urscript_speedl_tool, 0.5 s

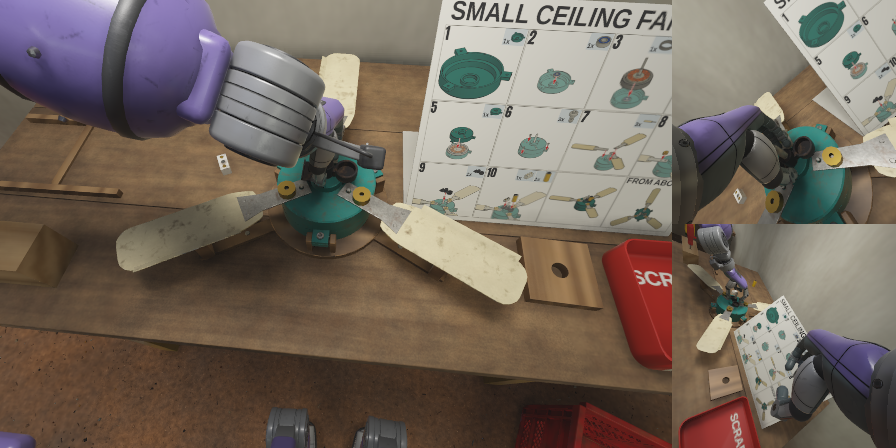R 440 145 163, 1 100 0, -60 0 80, 16, tips 17 25 106, 17 69 108, 6 44 74, -10 40 66. L -16 360 292, -1 100 3, -21 2 -98, 35, tips 15 -23 124, 24 -71 125, 7 -75 125, -10 -40 62. Base. Head 6 61. Camera 468, 0 88 48, 100 0 0

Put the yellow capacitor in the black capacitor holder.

speedl(in_tool([0.000, 0.000, 0.000, 0.00, 0.00, 0.00]), a=5) # right
rq_move(212) # right
set_thumb([0.000, 0.000, 0.000]) # right
set_index([0.000, 0.000, 0.000]) # right
set_middle([0.000, 0.000, 0.000]) # right
set_ring([0.000, 0.000, 0.000]) # right
speedl(in_tool([-0.001, -0.002, -0.069, 0.00, 0.00, 0.00]), a=5) # left
rq_move(165) # left
set_thumb([0.000, 0.000, 0.000]) # left
set_index([0.000, 0.000, 0.000]) # left
set_middle([0.000, 0.006, 0.000]) # left
set_ring([0.000, 0.000, 0.004]) # left
set_base([0.000, 0.000, 0.000])
set_head([0.00, 0.00])
